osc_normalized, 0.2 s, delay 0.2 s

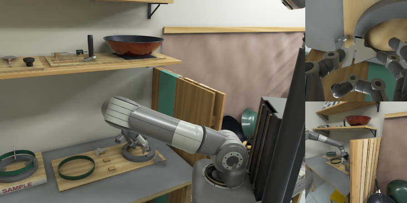R 427 -375 101, -49 -24 -84, 66 -73 -17, 63, tips 0 -34 176, 30 71 178, 0 52 178, -30 -25 119. Base. Camera 216 776 809, 14 -93 -35, -99 -16 4

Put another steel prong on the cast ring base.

[-0.009, -0.004, -0.019, -0.028, 0.013, 0.001, 0.37, 0.000, 0.000, 0.000, 0.000, 0.000, 0.000, 0.000, 0.000, 0.000, 0.000, 0.000, 0.000, 0.000, 0.000, 0.000]
